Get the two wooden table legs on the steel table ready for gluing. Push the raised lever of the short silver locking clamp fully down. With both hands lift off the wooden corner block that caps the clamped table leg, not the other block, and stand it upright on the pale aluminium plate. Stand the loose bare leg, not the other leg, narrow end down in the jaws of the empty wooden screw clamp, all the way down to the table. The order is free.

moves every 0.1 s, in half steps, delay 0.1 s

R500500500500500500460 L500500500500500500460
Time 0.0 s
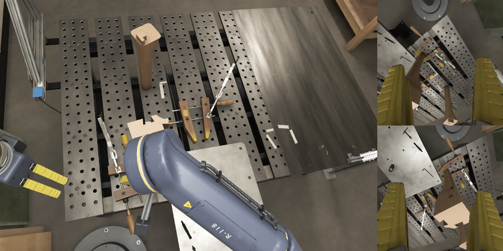C566 R502648271500600500405500533110e567615220 L433646275500600500405500533110e356616303

R503502502500500500460 L500510507500498500460
R510504504499502502460 L503524518500492500460
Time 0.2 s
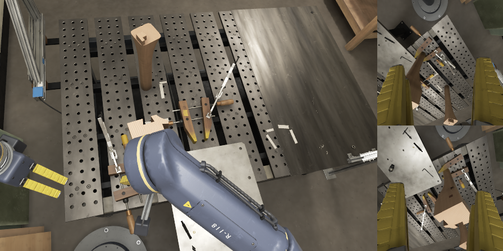C566 R502648271500600500405500533110e567615220 L433646275500600500405500533110e356616303

R516506508498504503500 L506546535500486500500
R522510510496506502500 L509566549500480500500
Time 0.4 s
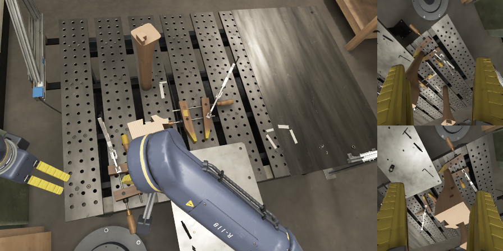C566 R503648271499600500406499533107e567615220 L433650277500600500404500529106e356617304

R529514514495508504460 L512580560500476500460
R536516518495510504460 L512588567500474500460
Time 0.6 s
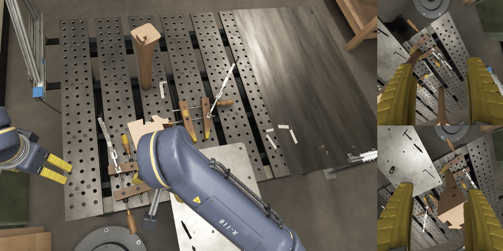C566 R506649272498600498407499536083e569616220 L434657283500600500402500521082e355622307

R545518522494512506460 L512590567500476500460
R548520521493514507460 L512592567501476498460
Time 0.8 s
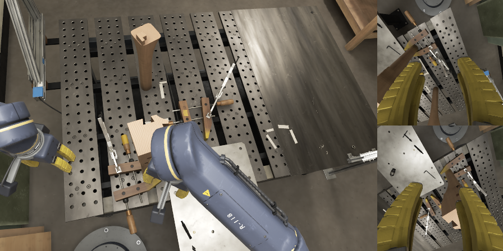C566 R510651274496600496408498539056e570618219 L436667290500600499401500512055e355628310

R549522524493514507500 L512590567503476499460
R549524524493514507500 L513590568503478499465
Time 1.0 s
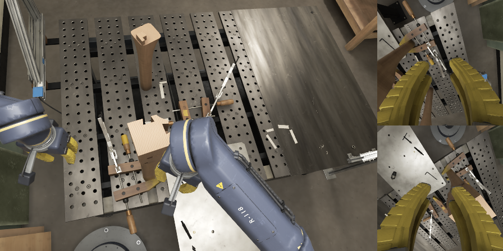C566 R515653277492600494410496544029e573621219 L437677297500600499400500503028e354635313

R545524526491514506500 L511590569501480498500
R544524528491516506500 L511592569501480498500
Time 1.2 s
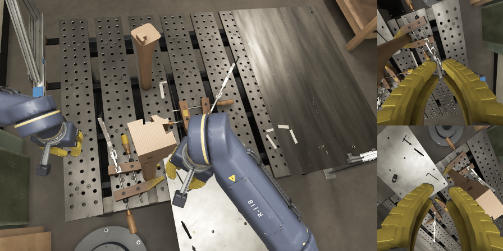C566 R519655279490599492412495548025e575623218 L438684302500600500400500497008e354641316

R539524532491516506500 L511592569503482499500
R537522531493516507500 L513590568503482499500
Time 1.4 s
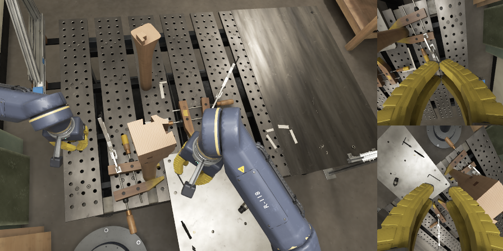C566 R525658283486598488416495554025e576625219 L439696312500600499401500488000e354647318

R532522532492516509500 L513590568501482498500
R526522533492516509500 L513590568500484500500
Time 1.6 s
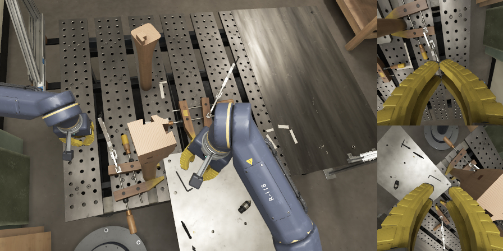C566 R529661286482597486420494559025e576628220 L441706319500600500402500481000e354653319

R521522535491516506500 L513590568503486499500
R517520537491516506500 L513590568503484499500e513562513
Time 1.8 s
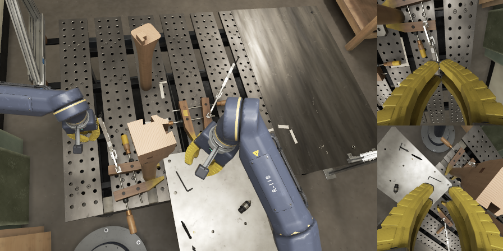C566 R531662289479597485423493563025e576630222 L441713324500600499403499477000e356659321

R511520538492516509500 L512590570503484499500
R510520537492516509500 L512590570503484499500
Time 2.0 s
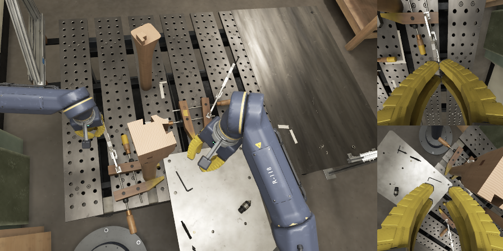C566 R533665294474595482428494569025e575631225 L443726333500600499405499470000e357665322

R508520536493516507500 L511588561501488498500
R500518538493518507500 L505584551501490498500
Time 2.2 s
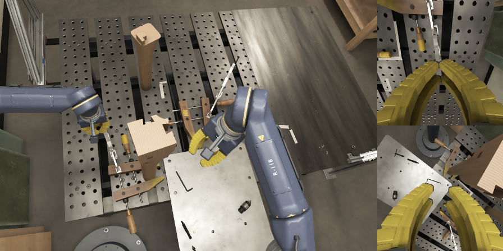C566 R534667298470593481432493573025e574633228 L444735340499600499406499465000e360671324

R497518538490518508500 L500576538
R494518539490516508500 L496568528
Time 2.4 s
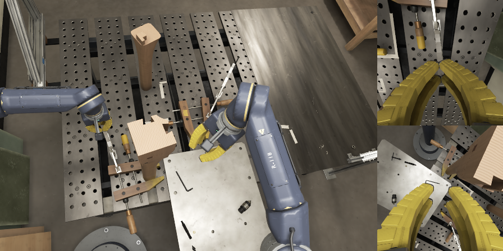C566 R534669302466592480437494578025e573635231 L445744345499600499408499462000e361677324

R491516540493516507500 L490560527
R489516540493516507500 L489554529
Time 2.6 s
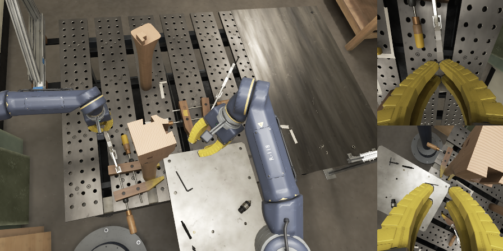C566 R533671306462590478442495581025e571637235 L444751348500600499408499462000e362681324

R486516541492516509500 L488550530
R480516542492516509500 L488548530
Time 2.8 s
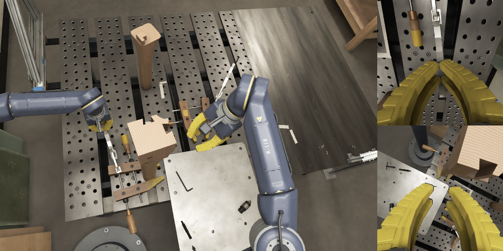C566 R532672309459589478446496584025e569639239 L443755350500600499408499462000e362684324

R479516541492516509500 L490550527
R478514538493516507500 L490548522
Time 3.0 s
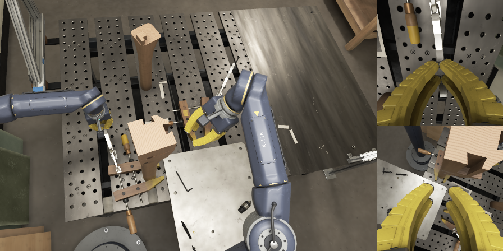C566 R530674315454586478453497588025e566642243 L441762354500600499408500462000e362687324

R481512533494514506500 L493548519
R483508530495510504500 L493546515
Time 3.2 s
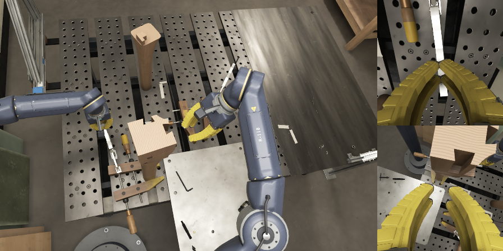C566 R527676319450584478458498591025e564644247 L441767356500600500408500462000e362690324

R486506522495508504500 L496540510
R490506515498506503500 L498530503
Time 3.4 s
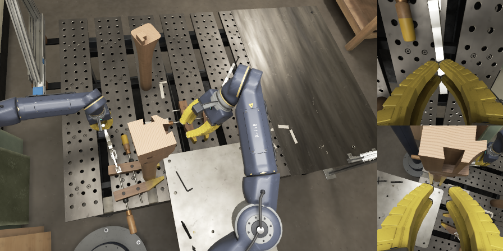C566 R526676321449583478460499592025e561645250 L440771357500600500408500462000e363692324

R495504508 L500518500
L500510500
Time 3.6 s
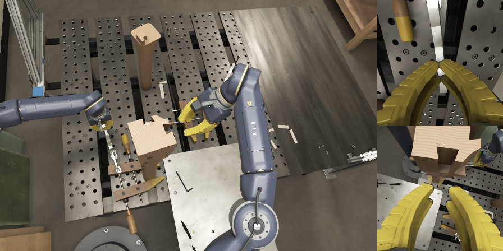C566 R525677323447582478462500593025e560646251 L440774358500600500408500462000e363694323

hold
hold
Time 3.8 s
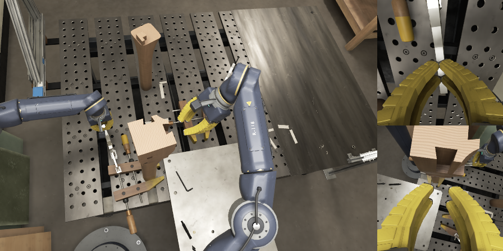C566 R524677323447582479462500593025e559646251 L440774358500600500408500462000e363694323

L500490500e496500500
L498468499500500500522e493488500
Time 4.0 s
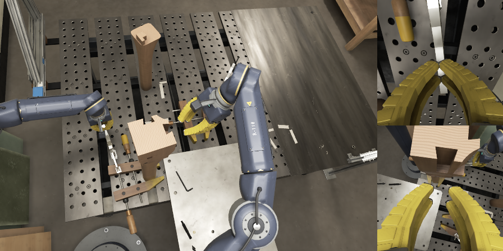C566 R525677323447582479462500593025e560646251 L440774358500600500408500462000e363694323

L503434492498496499500
L506408483498490496500
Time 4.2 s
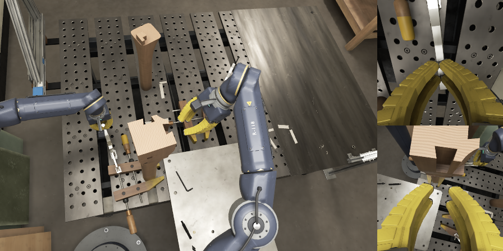C566 R525677323447582479462500593025e560646251 L440770357500600500408500461000e363694323

L510400466497482493500
L513402449495474490500
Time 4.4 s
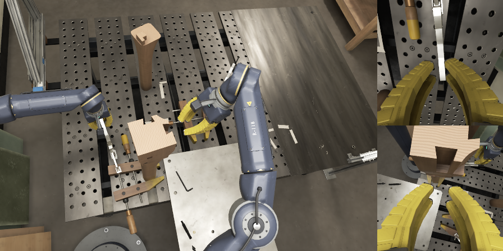C566 R525677323447582479462500593025e560646251 L441759355502600500410502457025e361689324

L518406438493468486500
L519410434493466486500
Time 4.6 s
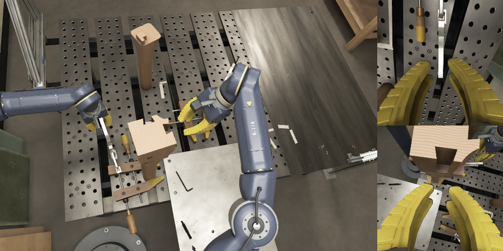C566 R524677323447582479462500593025e560646251 L442749349506600499415505448030e358684323

L520412432493464486500
L520412432491464485500
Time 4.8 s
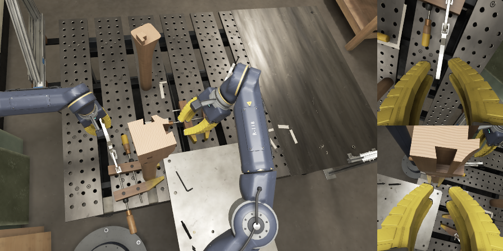C566 R525677323447582479462500593025e560646251 L444740342512599498422508437030e354682323

L522416436491464485500
L523420439493464486500e490496496
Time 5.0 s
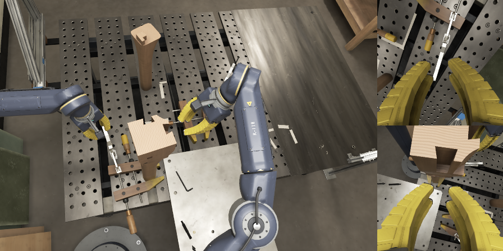C566 R525677323447582479462500593025e560646251 L446730335518598497432510427030e352680322

L525424442493464486500
L526428448492466483500
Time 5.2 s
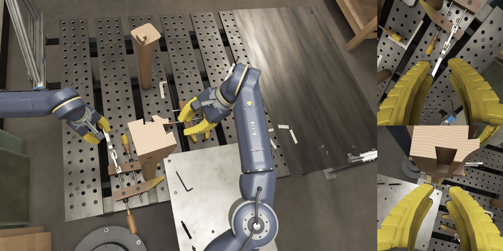C566 R525677323447582479462500593025e560646251 L449722329523597498443512419030e350679322

L527430453492466483500
L526434455493464486500
